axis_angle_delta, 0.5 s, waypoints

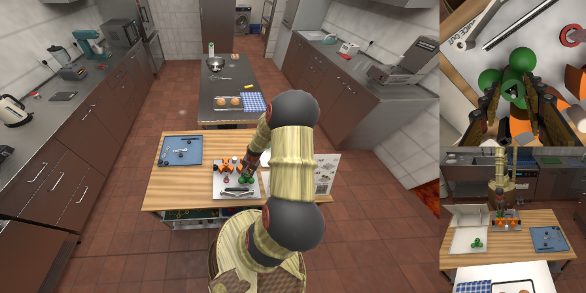R 388 -197 926, 1 0 -100, 83 56 1, 34. Base. Camera 45 157 1792, 57 -26 -78, -42 -91 0

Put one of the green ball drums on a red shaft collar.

position: 0.1 0.0 -0.4; rotation: 0.33 0.94 0.07 0.1; gripper: 5.0
base: 0.0 0.0 0.0
